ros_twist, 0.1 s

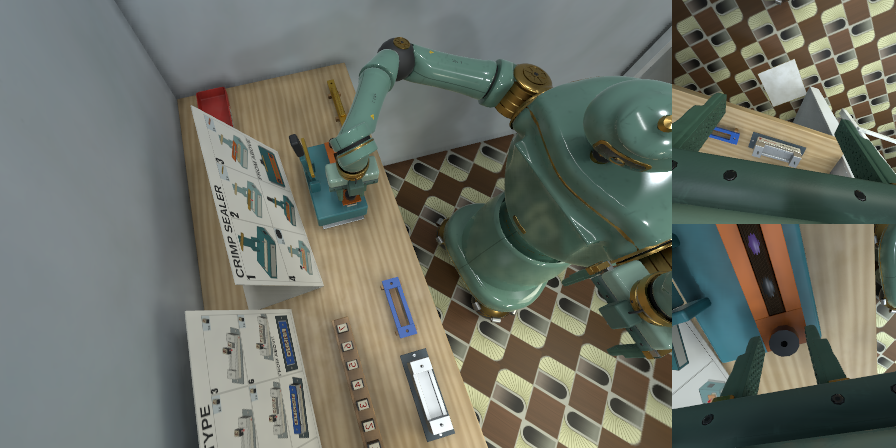R 621 -203 98, 0 -1 -100, -98 18 0, 42. L 381 239 277, 0 0 -100, 0 100 0, 110. Base. Camera 794 150 876, -13 -35 -93, -92 38 -2

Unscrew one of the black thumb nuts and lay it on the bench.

right_twist: {linear: {x: -0.007, y: 0.005, z: -0.007}, angular: {x: 0.00, y: 0.01, z: -0.05}}
right_gripper: {position: 0.002}
left_twist: {linear: {x: 0.000, y: 0.000, z: 0.000}, angular: {x: 0.00, y: 0.00, z: 0.00}}
left_gripper: {position: 0.110}
cmd_vel: {linear: {x: 0.000, y: 0.000}, angular: {z: 0.00}}
